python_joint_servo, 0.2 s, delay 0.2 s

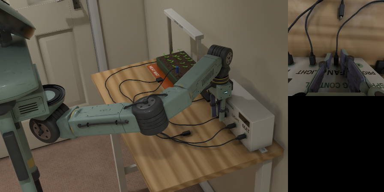R joints 44 102 -87 76 -79 95 -148, 824 -54 883, 0 0 -100, -1 100 0, 26. Torso joints 596. Camera 208 -1187 1811, 24 81 -54, 94 -34 -9
arm.servo_j([0.764, 1.776, -1.527, 1.322, -1.381, 1.664, -2.582])
arm.gripper.move(0.026)
torso.move(0.596)

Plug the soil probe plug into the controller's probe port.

arm.servo_j([0.779, 1.792, -1.512, 1.345, -1.366, 1.677, -2.569])
arm.gripper.move(0.032)
